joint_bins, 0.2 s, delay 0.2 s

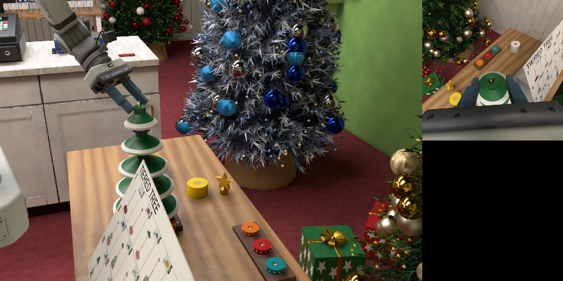R joints -28 15 135 -69 55 -38, 463 21 1076, 39 -65 -65, -86 -51 0, 48. Torso joints 572. Camera 83 -911 1429, 49 77 -41, 84 -54 0

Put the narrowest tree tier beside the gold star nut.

128 128 128 128 128 128 110 128
